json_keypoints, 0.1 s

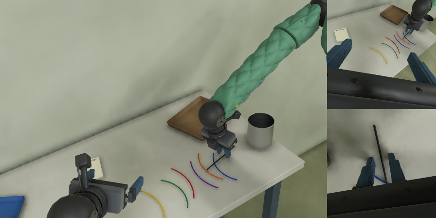R 529 -380 20, -10 -28 -96, -94 34 0, 27. L 660 66 288, 19 -88 -44, -98 -18 -5, 110. Camera 271 528 884, 38 -72 -58, -91 -41 -9
{"right": {"points": [541.6, -346.6, 134.8, 551.4, -387.8, 20.1, 507.3, -371.7, 20.2]}, "left": {"points": [637.7, 171.9, 340.3, 596.5, 54.5, 284.2, 724.1, 78.4, 291.1]}}

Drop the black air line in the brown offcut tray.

{"right": {"points": [540.1, -347.9, 127.2, 550.1, -389.1, 12.5, 506.0, -373.0, 12.5]}, "left": {"points": [637.6, 171.8, 340.0, 596.4, 54.4, 284.0, 724.0, 78.3, 291.0]}}
